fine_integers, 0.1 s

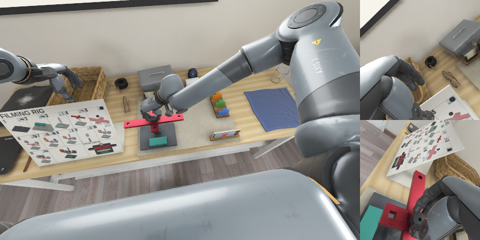R 475 57 170, -1 -1 -100, 27 96 -1, 19, tips 15 26 124, 25 61 124, 6 63 125, -14 43 56. L 510 300 359, 0 0 -100, -100 1 0, 49, tips 17 -14 123, 27 -80 125, 6 -80 125, -13 -40 67. Base. Head -10 58. Camera 118 -11 704, 52 -9 -85, -17 -98 0
47495,5738,17047,-4235,-31019,132,1946,1529,2595,12368,2477,6095,12439,560,6287,12454,-1357,4292,5614,51009,30048,35864,22117,-22290,15,4946,1664,-1384,12339,2653,-7970,12483,560,-7990,12474,-1310,-4032,6715,0,0,0,-1744,10169

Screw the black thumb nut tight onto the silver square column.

47545,5853,17131,-9058,-30048,-25,411,1829,3895,12068,2485,5783,12350,560,5689,12258,-1340,4253,5615,50962,29990,35887,22124,-22297,4,4953,1671,-1429,12339,2648,-8020,12484,560,-8026,12474,-1312,-4034,6743,-1,0,1,-1755,10145
